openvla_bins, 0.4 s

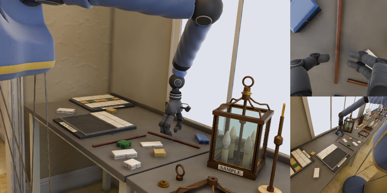R 134 183 1562, -7 97 22, -61 13 -78, 47, tips 0 -35 158, 15 34 161, -15 34 160. Base. Camera 553, 6 -97 -22

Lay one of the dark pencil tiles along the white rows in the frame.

130 131 127 128 127 128 79 128 128 128 128 128 128 128 128 128 128 128 128
